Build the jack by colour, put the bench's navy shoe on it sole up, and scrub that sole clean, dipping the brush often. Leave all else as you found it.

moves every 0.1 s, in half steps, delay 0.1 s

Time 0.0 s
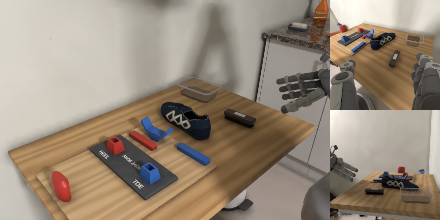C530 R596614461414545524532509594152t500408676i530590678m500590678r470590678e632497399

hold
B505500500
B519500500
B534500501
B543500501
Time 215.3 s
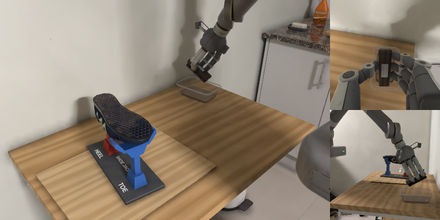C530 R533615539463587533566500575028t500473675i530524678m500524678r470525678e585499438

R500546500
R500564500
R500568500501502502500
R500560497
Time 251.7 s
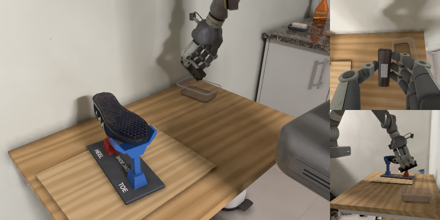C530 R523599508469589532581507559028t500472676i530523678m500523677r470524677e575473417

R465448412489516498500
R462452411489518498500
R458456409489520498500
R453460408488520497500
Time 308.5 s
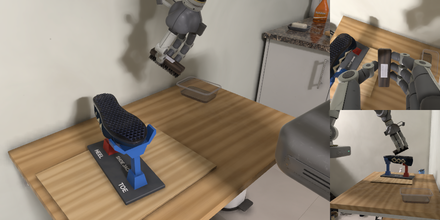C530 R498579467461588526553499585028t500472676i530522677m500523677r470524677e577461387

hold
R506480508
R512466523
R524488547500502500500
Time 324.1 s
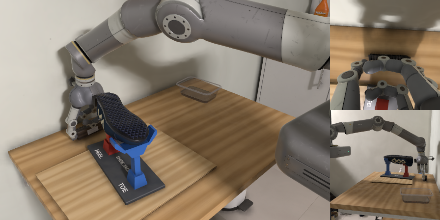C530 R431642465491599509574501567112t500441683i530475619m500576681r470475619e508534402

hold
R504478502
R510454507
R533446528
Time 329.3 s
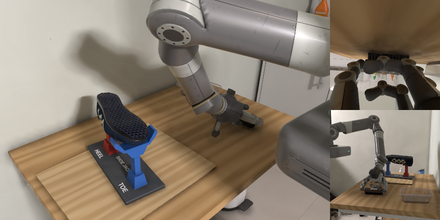C530 R568642481561554558430503571125t500429680i530475619m500577682r470475619e504530380

Rt500484495m500507498
Rm500506498
Rt500493498m500503498
hold
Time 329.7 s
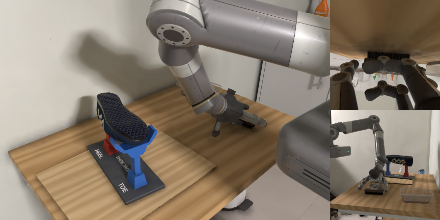C530 R568642481561554558430502571146t500415676i530475619m500583680r470475619e504530380

Rm500501499
Rm500501499
hold
hold
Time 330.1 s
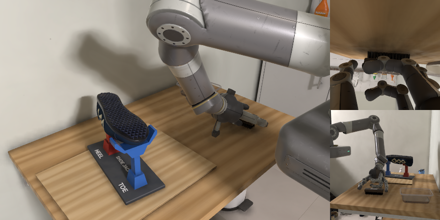C530 R568642481561554558430502571148t500413676i530475619m500584678r470475619e504530380

R500466500t500506500i500547553m500493500r500547553
R500432500t500510500i500567559m500489500r500567559
R500420500500506507500m500489500
R500424503502512513500t500505500m500489500
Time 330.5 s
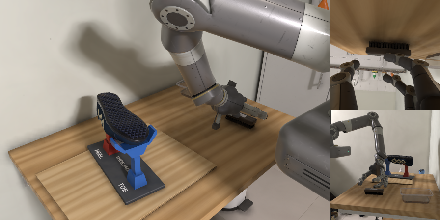C530 R567630481560556557431501572130t500421677i530530676m500574679r470530676e508517379

R499452506501518519500t500507499m500489500
R499480506502524523500t500514499m500489500
R498496507503526525500t500521500m500489500
R499498506503526525500t500520500m500489500
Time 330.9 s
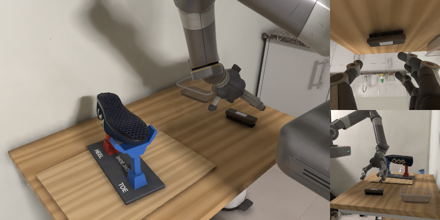C530 R567624482559565548445489583104t500433676i530541678m500561678r470541678e517503386

R501496504503524528500t500517500m500489500
R499496506503524528500t500512500m500489500
R499496506503526528500t500511500m500488500
R498496504503526528500t500502500i500499500m500499500r500499500
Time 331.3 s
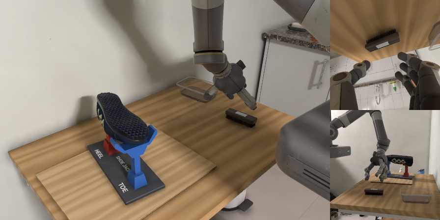C530 R567623483553575539465477591073t500451676i530541678m500547678r470541678e525494394

R498496504503524528500t500509498i500495499m500496499r500495499
R499496506502524526500t500502500i500499500m500499500r500499500
R501496504502524526500t500510498i500497499m500493499r500497499
R501496504503524528500t500501500i500503500m500497500r500503500
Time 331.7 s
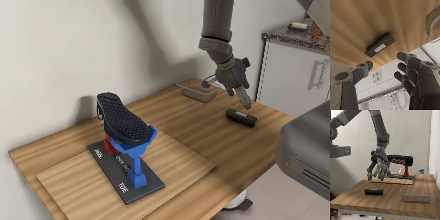C530 R566623484544584532488470595064t500456676i530539678m500544678r470539678e535487401

R500496503501524529500m500498500
R500496503501524529500
R501496504503524528500
R501496504503526528500
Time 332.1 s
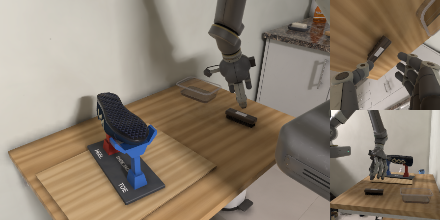C530 R566622484530591527513468594062t500457676i530541678m500542678r470541678e546480406

R501496504503526528500
R501498504503524528500
R500498503503524528500
R501496502503524528500
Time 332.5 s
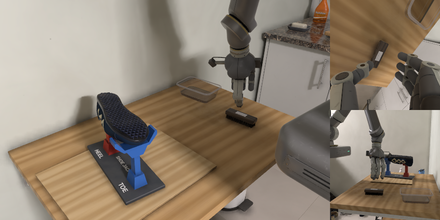C530 R566622485516596525537471588062t500457676i530541678m500542678r470541678e558475410

R501496502503524528500
R501498502502524526500
R500498503502524526500
R500498503502522526500
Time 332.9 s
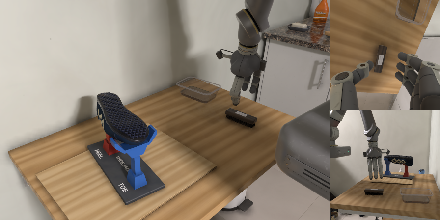C530 R565621486502597525558479579062t500457676i530541678m500542678r470541678e570472414

R501498502501518522500
R501498502502512516500
R498498501501506509500
hold
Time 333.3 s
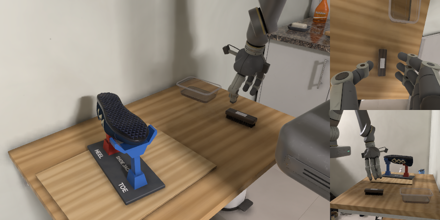C530 R565621486493596526568485572062t500457676i530541678m500542678r470541678e580471416

hold
hold
R483488487500502503500t500495500i500504500m500504500r500505500
R464472474499504506500t500487500i500513500m500512500r500513500
